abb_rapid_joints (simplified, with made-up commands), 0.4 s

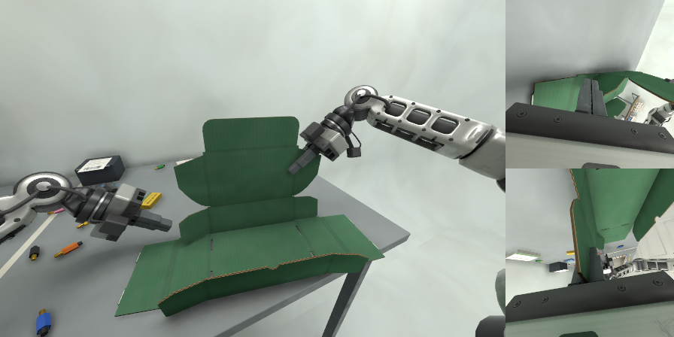R joints 116 78 -99 98 -47 79 -55, 427 -291 168, 18 67 -72, -97 23 -2, 3. L joints 70 35 -64 89 -70 68 -143, 484 24 55, -5 -76 -64, -11 -63 76, 0. Torso joints 304. Base. Head -25 27. Camera 123 -39 357, 81 -38 -45, -42 -91 0
T_ROB_R: MoveAbsJ [115.8,78.2,-99.2,98.0,-46.8,78.6,-55.2], v10, fine, tool0;
T_ROB_R: g_MoveTo 2.7;
T_ROB_L: MoveAbsJ [70.4,35.3,-64.5,88.6,-70.1,68.1,-143.0], v10, fine, tool0;
T_ROB_L: g_MoveTo 0.0;
Set_torso [303.7];
Set_base [0.0,0.0,0.0];
Set_head [-25.0,26.6];

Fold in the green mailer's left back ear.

T_ROB_R: MoveAbsJ [114.6,74.8,-99.0,94.7,-45.9,78.9,-58.1], v40, fine, tool0;
T_ROB_R: g_MoveTo 0.0;
T_ROB_L: MoveAbsJ [70.7,34.1,-63.8,84.5,-68.1,70.9,-146.4], v50, fine, tool0;
T_ROB_L: g_MoveTo 5.0;
Set_base [0.1,0.0,0.0];
